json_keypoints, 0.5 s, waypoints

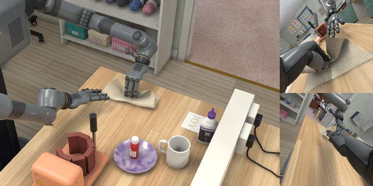R 431 38 872, 12 24 -96, 41 87 27, 27, tips 58 103 74, 33 143 96, 6 150 105, -22 144 97. L 549 209 881, 4 -34 -94, -9 93 -35, 0, tips 16 -35 124, 24 -49 125, 6 -51 125, -13 -48 121. Camera 1081 -908 1982, -30 69 -66, 90 44 5
{"right": {"points": [416.5, 9.3, 987.4, 421.1, 17.8, 865.5, 440.5, 58.7, 878.2], "thumb": [58.3, 103.0, 73.7], "index": [33.4, 143.2, 96.1], "middle": [5.6, 149.9, 105.5], "ring": [-21.9, 144.3, 96.9]}, "left": {"points": [543.8, 250.3, 993.6, 547.8, 218.4, 877.5, 549.5, 199.7, 884.5], "thumb": [16.0, -34.8, 123.6], "index": [23.7, -49.4, 124.6], "middle": [5.6, -50.5, 125.0], "ring": [-12.6, -47.5, 120.9]}}

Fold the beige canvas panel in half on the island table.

{"right": {"points": [508.0, 44.5, 981.3, 510.6, 52.9, 859.3, 525.2, 95.9, 871.7], "thumb": [58.8, 102.7, 73.5], "index": [33.5, 143.1, 96.2], "middle": [5.6, 152.9, 101.5], "ring": [-21.7, 143.8, 97.5]}, "left": {"points": [544.7, 250.5, 988.2, 548.0, 218.5, 872.2, 549.7, 199.9, 879.1], "thumb": [19.7, -62.5, 111.9], "index": [22.6, -32.2, 116.5], "middle": [5.6, -40.5, 119.8], "ring": [-12.6, -48.1, 121.0]}}
